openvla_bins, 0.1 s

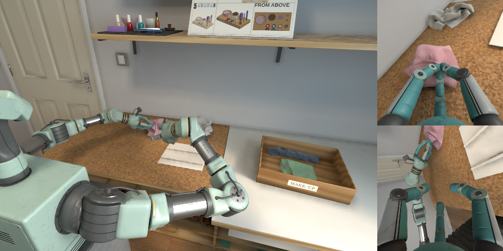R -130 44 951, -55 16 82, -8 97 -25, 46, tips 0 -31 147, 27 16 147, -27 16 147. L -234 -2 1273, 78 22 58, 53 25 -81, 0, tips 0 7 149, 3 -4 148, -8 -5 149. Base. Camera 666, 1 -88 -47

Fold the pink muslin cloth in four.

128 128 128 128 128 128 83 128 128 128 128 128 128 128 128 128 129 127 127 128 128 128 0 128 131 130 132 126 130 124 126 130 128 128 128
